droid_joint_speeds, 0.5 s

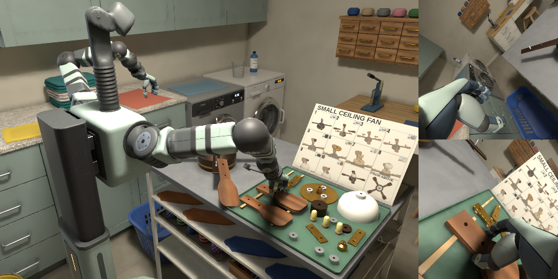R joints 139 64 13 112 24 15 -55, 485 -374 29, 0 0 -100, 100 0 0, 39, tips 13 13 104, 20 64 105, 6 65 105, -8 34 51. L joints 170 62 44 123 79 -9 -28, 426 330 283, 0 0 -100, -99 -17 0, 48, tips 13 -9 104, 17 -70 106, 4 -70 105, -10 -71 103. Torso joints 726. Base. Camera -383 -919 712, 63 66 -42, 72 -69 -1

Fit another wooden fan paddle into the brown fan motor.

[0.03, -0.13, 0.07, 0.00, 0.05, -0.08, 0.06, 0.70, 0.000, 0.000, 0.000, 0.000, 0.000, 0.000, 0.000, 0.000, 0.000, 0.000, 0.001, -0.006, 0.00, 0.00, 0.00, 0.00, 0.00, 0.00, 0.00, 0.40, 0.000, 0.000, 0.000, 0.000, 0.000, 0.000, 0.000, 0.000, 0.000, 0.000, 0.000, 0.000, 0.000, 0.000, 0.000, 0.000]
